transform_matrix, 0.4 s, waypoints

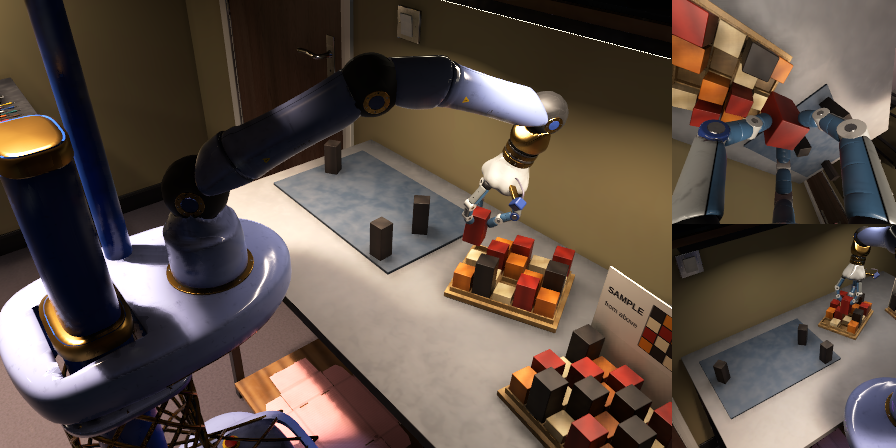R 557 -213 175, -13 31 -94, -37 87 33, 37, tips 0 -24 145, 25 13 146, -24 13 146. Base. Camera -239 -808 817, 49 67 -57, 80 -60 -2
matrix: -0.919 -0.372 -0.132 0.557 -0.395 0.866 0.306 -0.213 0.001 0.333 -0.943 0.175; gripper: 0.037; thumb: 0.000 -0.024 0.145; index: 0.025 0.013 0.146; middle: -0.024 0.013 0.146
base: 0.000 0.000 0.000

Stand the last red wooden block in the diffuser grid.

matrix: -0.913 -0.394 -0.110 0.554 -0.409 0.880 0.242 -0.213 0.001 0.265 -0.964 0.138; gripper: 0.022; thumb: 0.000 -0.022 0.144; index: 0.008 0.010 0.140; middle: -0.008 0.010 0.140
